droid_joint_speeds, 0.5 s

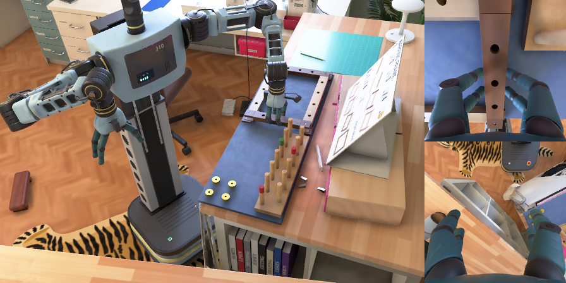R joints 116 69 -88 111 109 -111 -45, 401 -301 1218, 0 0 -100, 0 100 0, 112, tips 19 -66 131, 19 66 131, -19 66 131, -19 -66 131. L joints 86 73 -100 113 -97 78 -21, 423 325 966, 0 2 -100, 48 -88 -1, 30, tips 19 22 130, 19 -24 131, -19 -23 131, -19 23 131. Torso joints 768. Base. Camera 1314 -574 2049, -61 40 -69, 62 78 -9

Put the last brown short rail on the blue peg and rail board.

[0.00, -0.01, 0.00, -0.01, 0.00, 0.00, 0.00, 0.00, 0.000, 0.000, 0.000, 0.000, 0.000, 0.000, 0.000, 0.000, 0.000, 0.000, 0.000, 0.000, -0.05, -0.02, -0.02, -0.04, -0.03, -0.06, 0.00, 0.87, 0.000, 0.000, 0.000, 0.000, 0.000, 0.000, 0.000, 0.000, 0.000, 0.000, 0.000, 0.000, 0.000, 0.000, 0.000, 0.000]
